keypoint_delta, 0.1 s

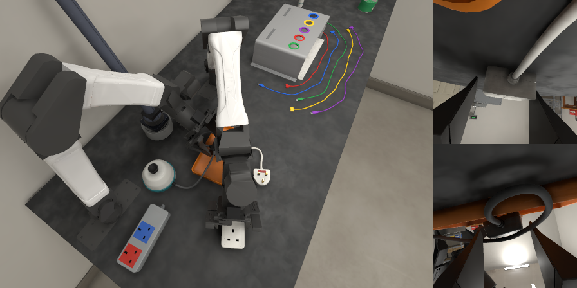R -23 570 304, 75 50 -43, 50 -1 87, 67. L 26 591 71, -4 69 -72, 100 -1 -7, 75. Camera 1413, -2 88 48, 100 3 0

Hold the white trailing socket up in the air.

R501502501501501500501500500 L500501498501499499501500499
